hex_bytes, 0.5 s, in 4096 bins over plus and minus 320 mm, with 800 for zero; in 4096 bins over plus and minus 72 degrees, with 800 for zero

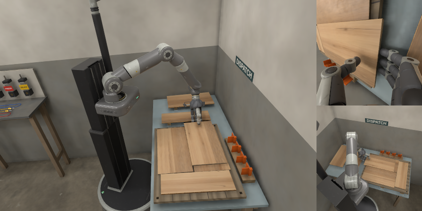R 218 958 1237, 1 82 -57, -1 57 82, 54, tips 0 -37 175, 30 38 178, 0 40 177, -30 40 178. Base. Camera 1041, -5 53 84, 100 9 0

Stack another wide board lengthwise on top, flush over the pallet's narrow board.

8017E981B75080B80A9248008158078007EC80E8007D68108007D6810800800800
